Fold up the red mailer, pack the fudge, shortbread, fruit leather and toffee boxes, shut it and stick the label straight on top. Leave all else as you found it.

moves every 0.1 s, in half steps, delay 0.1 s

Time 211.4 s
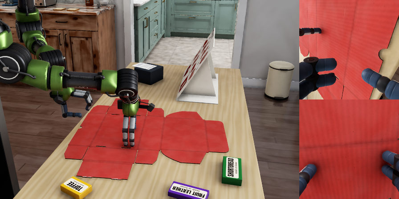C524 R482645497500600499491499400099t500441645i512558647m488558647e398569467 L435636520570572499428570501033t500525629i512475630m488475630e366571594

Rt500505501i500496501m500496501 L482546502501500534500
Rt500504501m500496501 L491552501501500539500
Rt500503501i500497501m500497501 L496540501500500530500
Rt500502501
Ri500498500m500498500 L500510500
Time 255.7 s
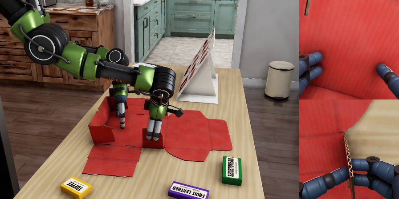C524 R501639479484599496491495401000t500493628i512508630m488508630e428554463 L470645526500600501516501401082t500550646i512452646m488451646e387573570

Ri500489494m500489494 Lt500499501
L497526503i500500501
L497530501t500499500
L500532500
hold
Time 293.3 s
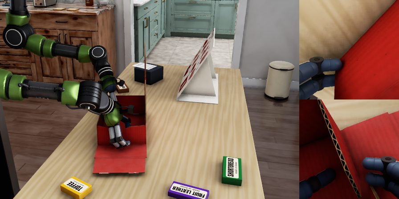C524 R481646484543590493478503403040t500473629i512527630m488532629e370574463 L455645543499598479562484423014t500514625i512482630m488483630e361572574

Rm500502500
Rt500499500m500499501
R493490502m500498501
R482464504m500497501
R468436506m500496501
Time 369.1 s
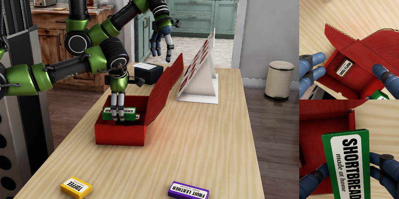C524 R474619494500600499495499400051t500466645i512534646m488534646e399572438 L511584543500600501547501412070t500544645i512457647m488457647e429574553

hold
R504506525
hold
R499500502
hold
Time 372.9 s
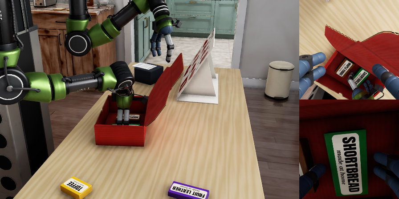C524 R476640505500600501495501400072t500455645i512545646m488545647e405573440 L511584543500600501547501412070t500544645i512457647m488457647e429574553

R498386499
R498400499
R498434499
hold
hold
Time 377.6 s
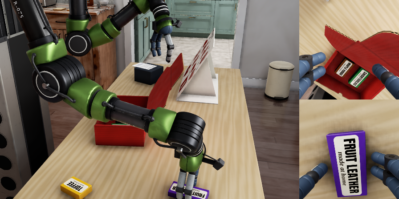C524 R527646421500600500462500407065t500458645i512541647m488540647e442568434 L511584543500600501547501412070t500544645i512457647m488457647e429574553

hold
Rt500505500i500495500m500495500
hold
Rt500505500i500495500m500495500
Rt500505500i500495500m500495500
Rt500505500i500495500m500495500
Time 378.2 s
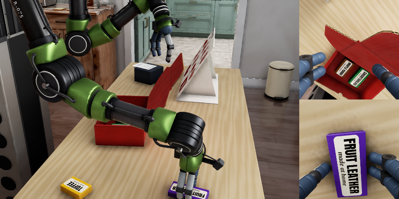C524 R527646421500600500462500407056t500463645i512537647m488536647e442568434 L511584543500600501547501412070t500544645i512457647m488457647e429574553

Rt500505500i500495500m500495500
Rt500505500i500495500m500495500
Rt500502500i500495500m500499500
Ri500499500m500499500
Rt500505499i500497499m500496499
Rt500508498i500495499m500494499
Rt500510498i500494499m500493499
Ri500493499m500492499
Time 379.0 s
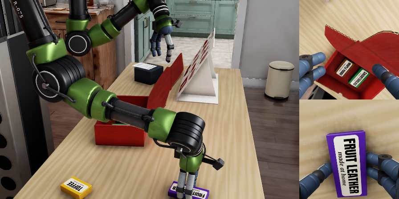C524 R527646421500600500462500407046t500469645i512532647m488532647e442568434 L511584543500600501547501412070t500544645i512457647m488457647e429574553

hold
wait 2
R498480499
R498460499
R498432499
R497412501
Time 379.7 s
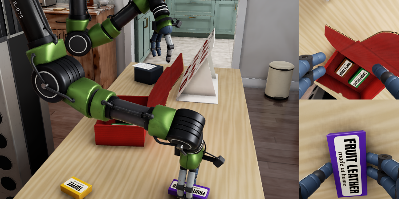C524 R527643421500600500462500407045t500469645i512531647m488531647e442569435 L511584543500600501547501412070t500544645i512457647m488457647e429574553

R497396501
R497392501
R497418501
hold
hold
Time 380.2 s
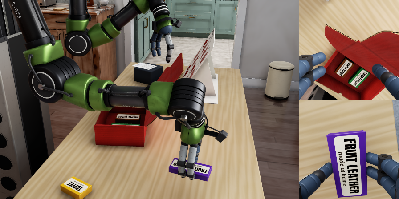C524 R527624421500600500462500407045t500469645i512531647m488531647e440569435 L510584543500600501547501412070t500544645i512457647m488457647e429574553

hold
hold
hold
R461496537500494500500
R425494573498490499500
R391492603498486499500
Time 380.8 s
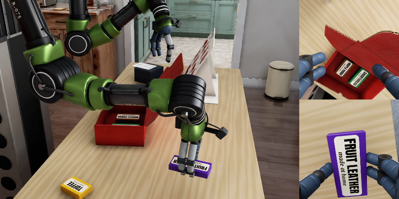C524 R526623422500600500463500407045t500469645i512531647m488531647e439570436 L511584543500600501547501412070t500544645i512457647m488457647e429574553

R377490611500486500500
R373492612500484500500
R371494611502484501500
R372496609502486501500
R373496612502486501500
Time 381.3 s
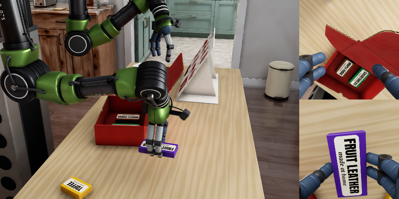C524 R504622443501600499472499404045t500469645i512531647m488531647e415574445 L510584543500600501547501412070t500544645i512457647m488457647e429574553

R381492619502486501500
R393490627500486500500
R412484639500484500500
R432482648502484501500
R454480658502482501500
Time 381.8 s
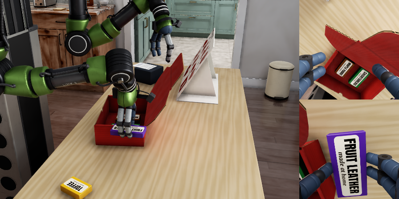C524 R481621467501600499482499402045t500469645i512531647m488531647e392571444 L510584543500600501547501412070t500544645i512457647m488457647e429574553

R472484662502482501500
R486502658502484501500
R494520647502486501500
R498524606502490501500
R499516561
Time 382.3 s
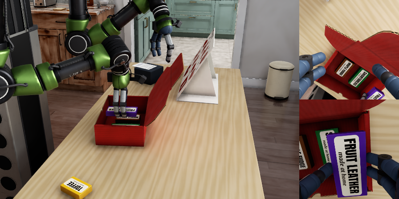C524 R475620499500600498494498400045t500469645i512531647m488531647e402573438 L511584543500600501547501412070t500544645i512457647m488457647e429574553

hold
hold
hold
hold
R502530501502500501500
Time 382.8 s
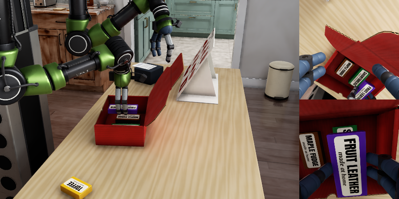C524 R475622504500600499496499400045t500469645i512531647m488531647e403573439 L511584543500600501547501412070t500544645i512457647m488457647e429574553

R504560501
R502584501
R500586500
R498572499
R498550499
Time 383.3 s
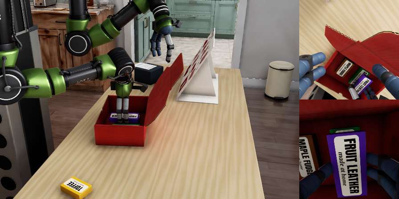C524 R476632505500600500496500400045t500469645i512531647m488531647e404573439 L511584543500600501547501412070t500544645i512457647m488457647e429574553

R498528499
hold
hold
hold
hold
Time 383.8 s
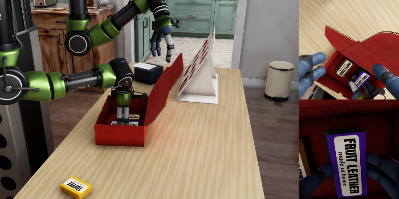C524 R476639505500600500496500400046t500469645i512532647m488532647e404573440 L511584543500600501547501412070t500544645i512457647m488457647e429574553

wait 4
Rt500504499i500496499m500496499
Rt500499500i500499500m500499500
Rt500498500i500502500m500502500
Rt500498500i500503500m500503500
Rt500497500i500504500m500504500
Rt500492500i500508500m500508500
Rt500492500
hold
hold
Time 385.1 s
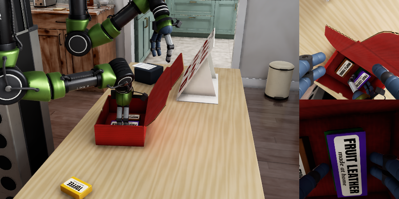C524 R476639505500600500496500400063t500460645i512540647m488540647e404573440 L511584543500600501547501412070t500544645i512457647m488457647e429574553

hold
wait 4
R498488499
R498468499
R496438499
R498408499
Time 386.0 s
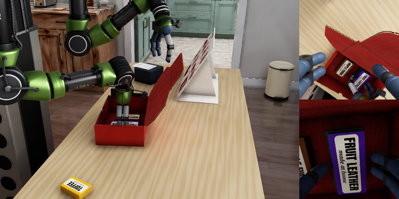C524 R476637505500600500496500400065t500458645i512541647m488541647e404573439 L511584543500600501547501412070t500544645i512457647m488457647e429574553

R501394479
R505402444500502500500
R511428404500506500500
R516464372500510500500
R516494353500510500500
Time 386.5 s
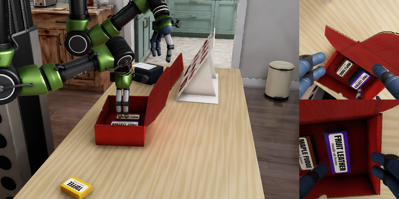C524 R477619496500600501494501400065t500458645i512541647m488541647e401573439 L511584543500600500547500412070t500544645i512457647m488457647e429574553

R518512343500512500500
R517522340498512499500
R517526338498512499500
R516528338498512499500
R514526337498514499500
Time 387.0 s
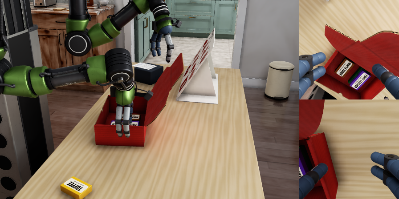C524 R481622465500600501486501401065t500458645i512541647m488541647e393572444 L510584543500600501547500412070t500544645i512457647m488457647e429574553

R510524336497516501500
R504520336497518501500
R495518335497524501500
R485516335498530499500
R471514337498540499500
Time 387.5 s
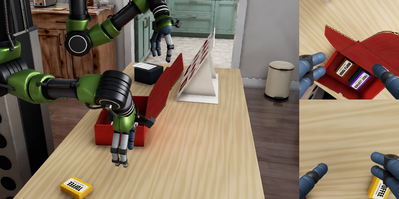C524 R483626433500600501474501404065t500458645i512541647m488541647e399573451 L511584543500600501547501412070t500544645i512457647m488457647e429574553

R459512341497548501500
R446512343497556501500
R436510347497564501500
R441508373497558501500
R459504419
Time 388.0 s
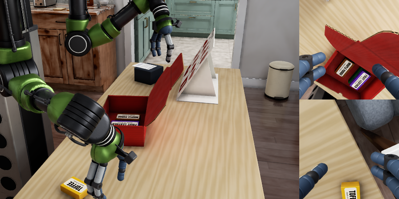C524 R474628402501600502442502418065t500458645i512541647m488541647e407573452 L510584543500600501547501412070t500544645i512457647m488457647e429574553

R478502460
hold
R497500497
hold
hold
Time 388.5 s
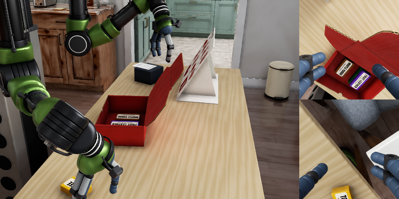C524 R471629394500600501433501426065t500458645i512541647m488541647e409574451 L511584543500600501547501412070t500544645i512457647m488457647e429574553

B496501502
B486504509
B471509518
B457513526
B447516532
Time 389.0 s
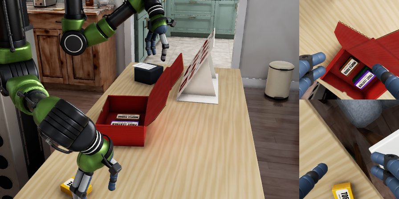C524 R468629400499600501435500424065t500458645i512541647m488541647e405574454 L503585549499600501550501414070t500544645i512457647m488457647e422574557

B444517535
B445516534
B452514529
B464510523
B479506514
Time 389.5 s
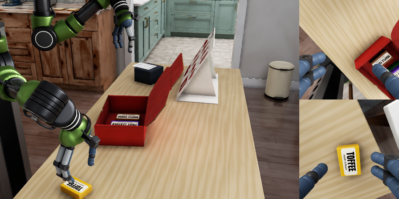C524 R452628422500600500445500417065t500458645i512541647m488541647e385574468 L469584575500600500560500420070t500544645i512457647m488457647e390574571

hold
hold
hold
hold
hold
